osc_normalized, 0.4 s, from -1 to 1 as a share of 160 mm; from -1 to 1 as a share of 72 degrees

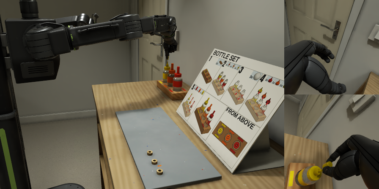R 694 -7 177, 0 0 -100, 71 70 0, 2, tips 13 28 105, 13 48 106, 6 37 56, -8 35 50, -18 34 45. L 520 331 252, 55 -57 -61, -72 -70 0, 57, tips 12 -5 104, 20 -74 105, 5 -74 105, -8 -34 55, -18 -33 50. Base. Camera 3 -1088 406, 42 85 -33, 89 -45 0

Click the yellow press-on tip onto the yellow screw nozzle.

[-0.003, -0.007, 0.000, 0.000, 0.000, 0.000, 0.99, 0.000, 0.000, 0.000, 0.000, 0.000, 0.000, 0.000, 0.000, 0.000, 0.000, 0.000, 0.000, 0.000, 0.000, 0.000, 0.000, 0.000, 0.000, 0.000, 0.000, 0.000, -0.41, 0.000, 0.000, 0.000, 0.000, 0.000, 0.000, 0.000, 0.000, 0.000, 0.000, 0.000, 0.000, 0.000, 0.000, 0.000, 0.000, 0.000, 0.000]
